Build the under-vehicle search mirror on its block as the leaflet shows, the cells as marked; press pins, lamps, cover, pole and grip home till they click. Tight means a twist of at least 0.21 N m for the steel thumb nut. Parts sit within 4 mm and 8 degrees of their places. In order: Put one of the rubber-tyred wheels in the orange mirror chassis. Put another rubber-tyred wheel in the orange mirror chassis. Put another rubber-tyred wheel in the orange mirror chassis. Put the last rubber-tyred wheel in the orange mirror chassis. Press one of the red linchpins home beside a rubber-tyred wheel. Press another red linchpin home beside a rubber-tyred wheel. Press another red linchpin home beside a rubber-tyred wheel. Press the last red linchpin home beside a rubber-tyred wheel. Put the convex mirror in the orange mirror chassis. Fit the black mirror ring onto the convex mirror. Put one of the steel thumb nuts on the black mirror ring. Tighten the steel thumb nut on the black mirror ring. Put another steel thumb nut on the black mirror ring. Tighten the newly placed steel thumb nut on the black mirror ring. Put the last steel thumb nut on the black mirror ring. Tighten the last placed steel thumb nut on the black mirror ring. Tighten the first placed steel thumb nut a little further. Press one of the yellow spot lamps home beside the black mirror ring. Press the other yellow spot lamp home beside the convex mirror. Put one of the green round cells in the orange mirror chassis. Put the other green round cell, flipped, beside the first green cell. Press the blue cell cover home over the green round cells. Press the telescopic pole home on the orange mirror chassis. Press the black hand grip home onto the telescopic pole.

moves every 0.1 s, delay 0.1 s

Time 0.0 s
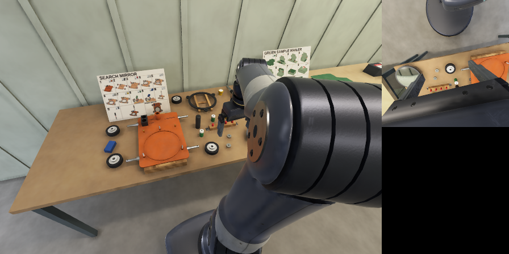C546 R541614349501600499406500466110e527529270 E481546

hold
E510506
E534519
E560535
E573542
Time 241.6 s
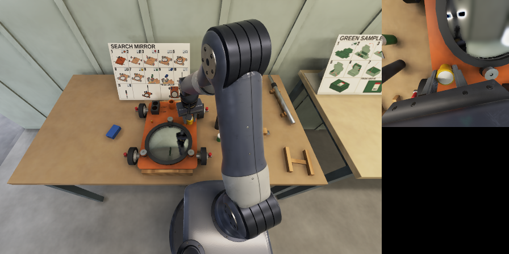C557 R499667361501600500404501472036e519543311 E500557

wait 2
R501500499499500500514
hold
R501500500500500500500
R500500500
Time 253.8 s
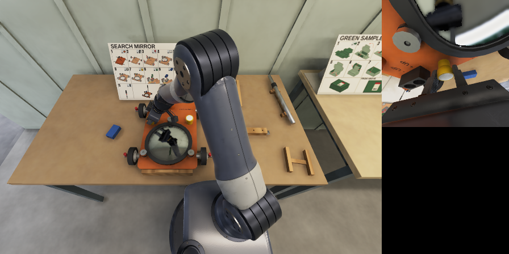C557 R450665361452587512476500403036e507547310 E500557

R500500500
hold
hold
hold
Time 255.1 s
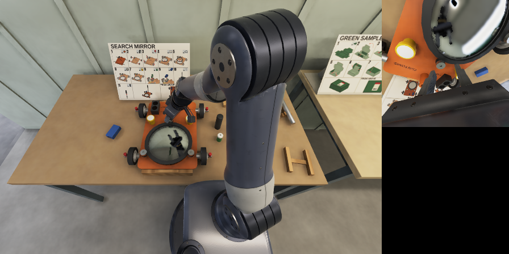C557 R480652356467593516440493420047e522535297 E500557

R566506486490530491500
R567508486490530491500
R566510485489530491500
R564512485489529491500
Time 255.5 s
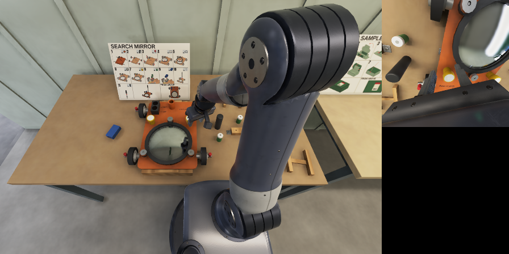C557 R508655350485598512411492455047e530531292 E500557

R559515486490527492500
R551516488492523493500
R537517491494517494500
R524516494496511496500
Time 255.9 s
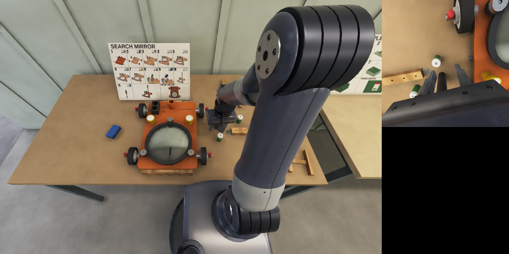C557 R532660344498600502400498491047e536532294 E500557

R512510497498505498500
R504504499
hold
hold
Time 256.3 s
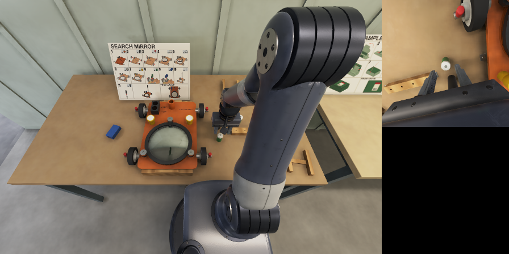C557 R536664343500600500400500498047e538534298 E500557

R500511499
R499521499499500500500
R499522500
R499517500
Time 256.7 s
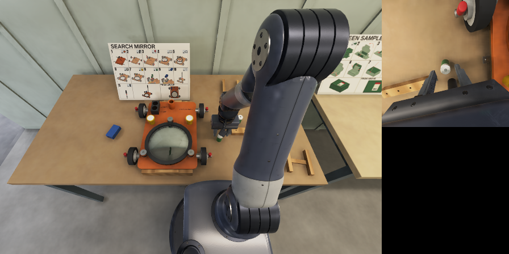C557 R536669343500600499400500498047e538536302 E500557

R500509499
hold
R501501500
R500501500500500500463
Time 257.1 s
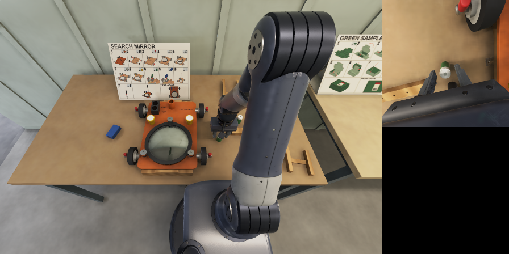C557 R536673343500600499400500498047e537538307 E500557

hold
R500500500
hold
hold
hold
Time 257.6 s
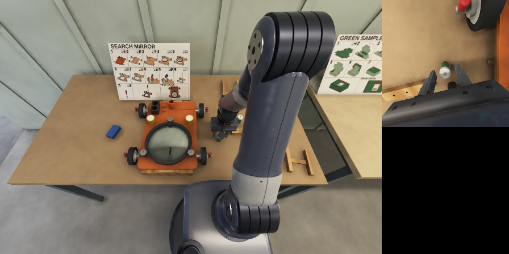C557 R536673343500600499400500498045e537538307 E500557

hold
hold
hold
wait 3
R499485502
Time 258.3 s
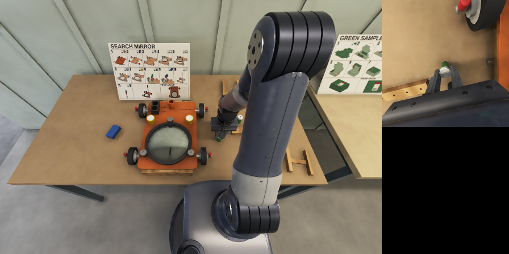C557 R536673343501600499400501498025e537538307 E500557

R496469506501499500500
R487459517501497500500
R477459528500494500500
R467465536500492500500
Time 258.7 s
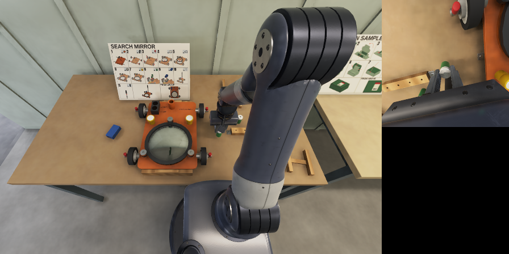C557 R533662347501600500400501496025e536534299 E500557

R460474539500491501500
R454481538500490501500
R451485536500490500500
R448488532500490500500
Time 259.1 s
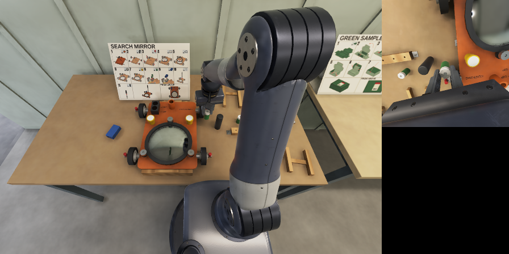C557 R516649363501600500402501483025e530535301 E500557

R444491528500490501500
R441494523500490501500
R440497518500490501500
R439499513501490501500
